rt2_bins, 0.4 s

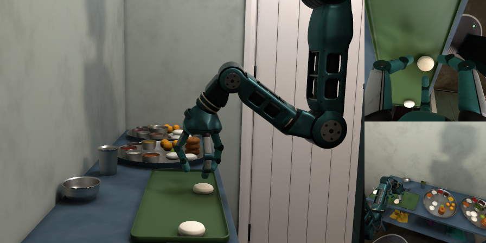R 365 17 61, 0 0 -100, -97 26 0, 60, tips 0 -38 152, 33 19 152, -33 19 152. Base. Camera 343 953 323, 8 -99 -15, -100 -8 1

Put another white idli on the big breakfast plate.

0 124 138 123 127 128 147 152 128 128 128 128 128 128 128 128 128 128 128 128
